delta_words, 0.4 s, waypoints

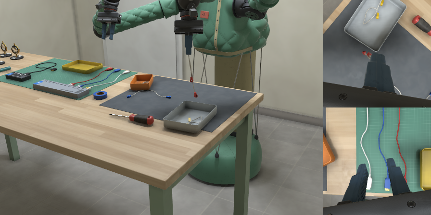R -289 441 1969, -15 91 -39, -93 1 37, 32. L 89 410 1516, -5 91 -42, -99 0 12, 0. Camera 644, -2 39 92, 100 4 0

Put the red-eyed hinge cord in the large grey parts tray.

R near 1 L left 37 up 8 near 152 tipnear 2 cw 6
